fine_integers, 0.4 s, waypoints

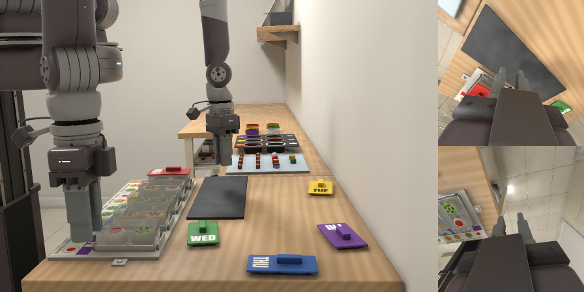R 225 -369 109, 0 0 -100, 0 -100 0, 28. L 376 182 82, 0 0 -100, 53 -85 0, 25. Base. Camera 475 -948 330, -9 98 -18, 100 9 -4
22544,-36865,10870,-31388,-45,61,2840,37588,18231,8154,30184,8621,62,2496,0,0,0

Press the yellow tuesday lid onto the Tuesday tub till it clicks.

22509,-36859,10860,-31379,-41,65,2928,49183,17415,6866,27482,15233,96,2496,-15,-1,-1
